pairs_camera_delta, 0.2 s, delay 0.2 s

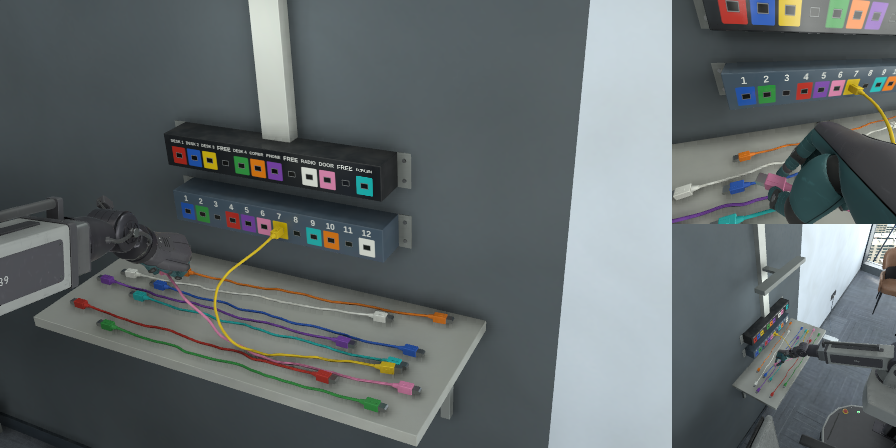R -325 82 1472, -27 53 80, 87 -21 44, 0, tips 15 34 121, 16 59 122, 7 33 70, -8 28 64, -17 31 56. Base. Camera 820, -5 -89 -46

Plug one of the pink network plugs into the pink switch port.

position x=+49 y=-32 z=-8 rotation rx=+0.9 ry=+16.7 rz=+7.1 thumb thumb_x=+3 thumb_y=+22 thumb_z=-10 index index_x=+4 index_y=-21 index_z=-8 middle middle_x=+0 middle_y=+0 middle_z=+0 ring ring_x=+0 ring_y=+0 ring_z=-1 little little_x=+0 little_y=+0 little_z=+1 | base forward=+0 left=+0 turn_left=+0.0
